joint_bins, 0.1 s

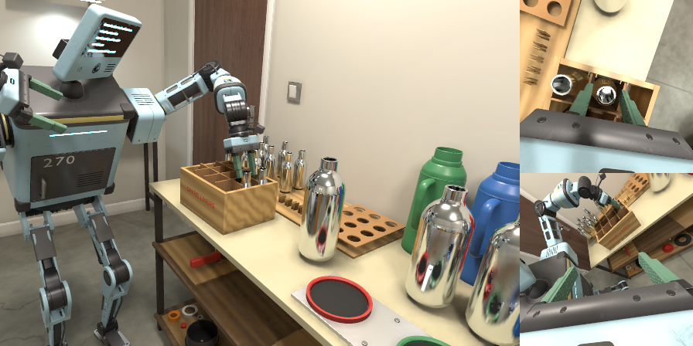R joints 149 58 -88 107 -27 62 -10, 437 -123 392, -6 88 -48, 84 -21 -50, 110. L joints 2 130 23 104 110 -52 31, 559 385 181, 35 -1 -94, -3 -100 0, 48. Torso joints 336. Base. Camera 1337 -351 542, -66 68 -32, 70 71 8

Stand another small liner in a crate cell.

128 128 128 128 128 128 128 255 140 122 124 126 129 118 126 111 128 128 128 128
